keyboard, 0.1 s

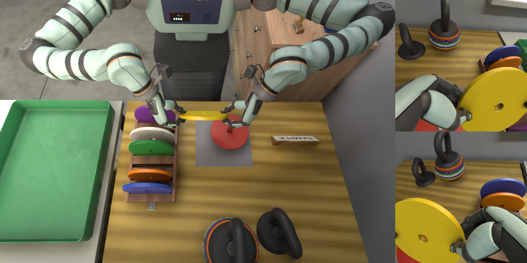R -32 517 291, 69 65 32, -13 54 -83, 3, tips 12 32 103, 20 47 105, 5 48 105. L 86 518 293, -73 62 28, -15 -55 82, 3, tips 12 -33 103, 20 -48 104, 5 -49 105. Base. Camera 715, 2 91 42, 100 -2 0

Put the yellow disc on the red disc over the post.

R> d14 f3 w3 i4 x3 L> d14 f2 w3 i4 x3
